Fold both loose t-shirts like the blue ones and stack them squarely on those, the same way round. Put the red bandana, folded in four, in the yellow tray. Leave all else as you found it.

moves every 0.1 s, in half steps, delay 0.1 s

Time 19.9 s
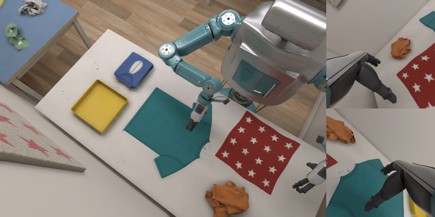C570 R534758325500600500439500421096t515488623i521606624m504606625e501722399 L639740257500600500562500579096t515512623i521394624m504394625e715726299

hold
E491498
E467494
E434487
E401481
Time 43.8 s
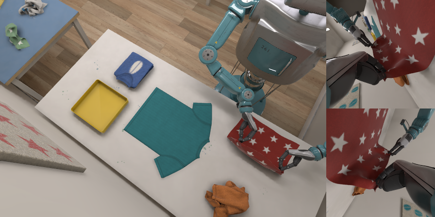C570 R590772303442535426578496437000t518552620i521559627m504546622e550733403 L636772267442534426580503439000t517453621i524443626m505447623e718760347

hold
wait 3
R505502507 L507502506
R511504515 L513504514
R519506524502500499500e499502503 L519506524502500499500
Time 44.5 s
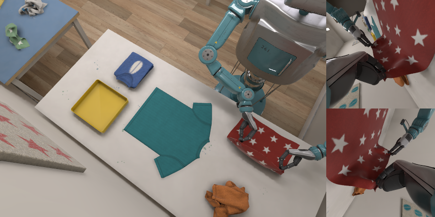C570 R591772305442535426578496437000t518552620i521559627m504546622e550734404 L638772268442535426580503440000t517453621i524443626m505447623e720760348

R524508531 L524508531
R529512538502500499500 L528512536502500499500
R533518540504500498500 L531516541504500498500
R532520539 L531520541
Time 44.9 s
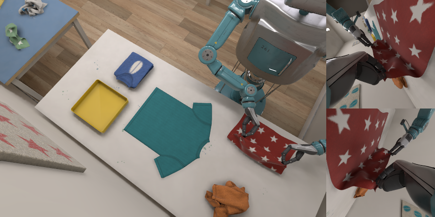C570 R596775312443537427578497437000t518552620i521559627m504546622e550736405 L643775276443537427580503440000t517453621i524443626m505447623e725760356

R532524539502500499500 L532524539501500497500
R531530537501500497500e510522509 L531530537501500497500
R528534536 L528534536
R528534536502500499500 L528536536502500499500
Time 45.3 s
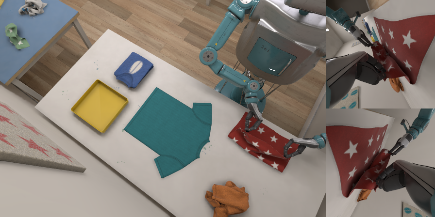C570 R603781320443538427578496437000t518552620i521559627m504546622e552741408 L650781284443538427580503440000t517453621i524443626m505447623e729760365

R528534536 L528534536e517496539
R528534536502500499500 L527534536502502499500e514496538
R526534535 L526532535502500499500
R524530531502500499500 L524530531502500499500
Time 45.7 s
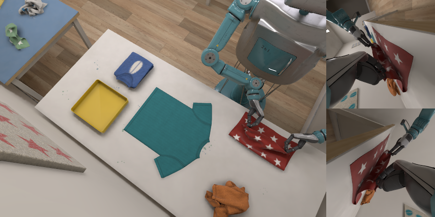C570 R609788328443539427578497437000t518552620i521559627m504546622e556747411 L656788292443539427580503440000t517453621i524443626m505447623e732760374

R520526526 L523526527502500499500
R518522523502500499500 L518522523502500499500
R514516518 L515518520
R510512513 L511512515
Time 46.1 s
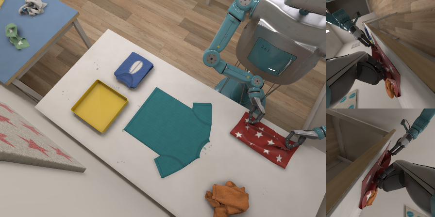C570 R613793333444540428578497437000t518552620i521559627m504546622e558751413 L660793297444540428580504440000t517453621i524443626m505447623e733760379

R508508508 L507508510
R504506505 L503504503
hold
hold
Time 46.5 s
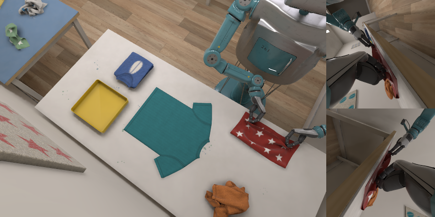C570 R614794334444540428578497437000t518552620i521559627m504546622e559752414 L661794298444540428580504440000t517453621i524443626m505447623e733760381

R500500500 L500500500
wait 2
R502500504 L501502502
R507500510 L503502503
R509502516e500502500 L506500504
R509502516 L506500504
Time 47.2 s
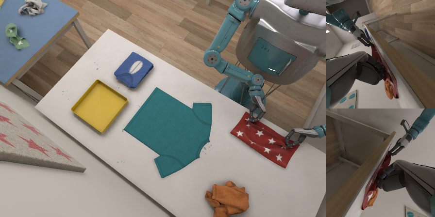C570 R615794336444540428578497437000t518552620i521559627m504546622e559752414 L661794299444540428580503440000t517453621i524443626m505447623e733760381

R508500514 L506502504
R509502516i499474488
R507502512t501516491i499476489m500499499 L503500503t501480490i496520491m500506497
R503502507t499504498i500484494m500503501 L505500502t500493498i497511496m500502500
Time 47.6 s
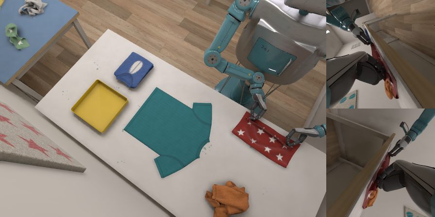C570 R616794339443540428578497437000t518552620i521559627m504546622e560753415 L662794299444540428580503440000t517453621i524443626m505447623e733760382

R502500506t497486503i500498498m500512503 L505500502t498512502i498498499m500492501
R501500506t497484504i500499499m500511504 L505500502t498511503i498499500m500496502
R502500506t498482504i499503500m500512503 L503500503t498516503i498496500m500492501
R502500504t499491502i500503500m500505501 L503500503t499507502i499497501m500498501
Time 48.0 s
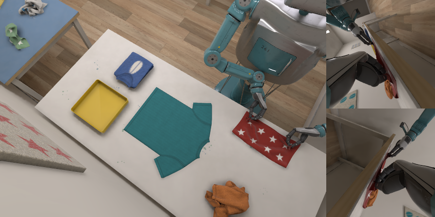C570 R617794340444540428578497437006t515537624i521558626m504558625e560754415 L663794300444540428580504440008t515464624i521441626m504441625e734759383

R502500504t500493500i500505500m500506500 L505500502t500508500i500494500m500494500
R501500506t500491500i500509500m500508500 L505500502t501507500i500493500m500493500
L503500503
Rt500495500 Lt500503500
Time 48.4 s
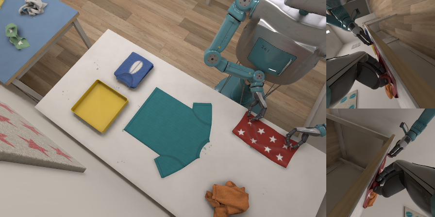C570 R617794341444540428578497437024t515527624i521566626m504566625e560754416 L664794300444540428580504440025t515473625i521433626m504433625e734759384

hold
hold
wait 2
B494500500
B482500500
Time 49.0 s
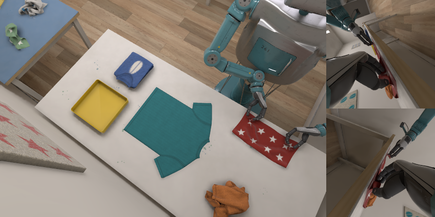C570 R617794341444540428578497437027t515526624i521568626m504568625e560754416 L664794301444540428580504440027t515474625i521432626m504432626e734759384

B471500500
R504498505500500500500 L503498503500500500500 B469500500
R501500502 B479500500
hold
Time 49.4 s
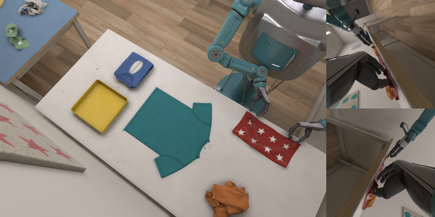C570 R624794351444540428578497437027t515526624i521568626m504568625e567754426 L672794310444540428580504440027t515474625i521432626m504432626e742759393

hold
hold
hold
hold
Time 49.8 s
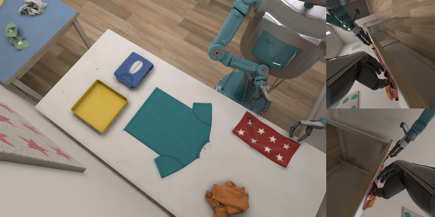C570 R624794351444540428578497437027t515526624i521568626m504568625e567754425 L672794310444541428580504440027t515474625i521432626m504432626e741759393

hold
R499494498501500497500m500501500 L497492499504500498500t500501500i500499500m500499500
R497488499503500497500t500499500i500501500 L495482498508498499500
R495482498505502496500 L490474498512496497500
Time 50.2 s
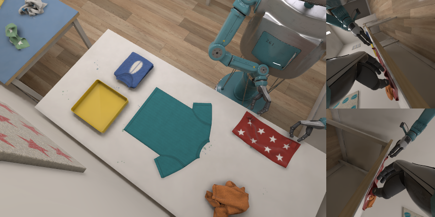C570 R624793351444541428578497437027t515526624i521568626m504568625e566754425 L671793310444542429580504440027t515474625i521432626m504432626e742758392

R494478496506502493500t500498500i500501500m500501500 L488468497514496496500t500502500i500499500m500499500
R491472495507502491500t500499500 L485460496517496495500i500498500m500498500
R491468493509500490500t500498500i500501500m500502500 L483454496519494494500
R488464492510502487500 L480454498524494494500t500502500i500498500m500498500
